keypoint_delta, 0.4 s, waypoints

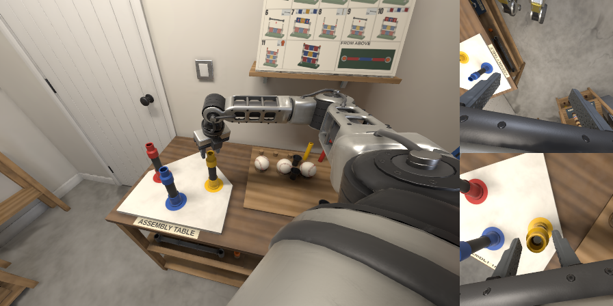R -74 372 446, -16 95 26, 85 0 52, 49. L -302 16 -22, 0 100 0, -73 0 -68, 110. Base. Head -43 40. Camera 586, 0 64 77, 100 0 0

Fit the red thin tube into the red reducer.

R550474491503498510490498501 L500500500 B500500500 E500500
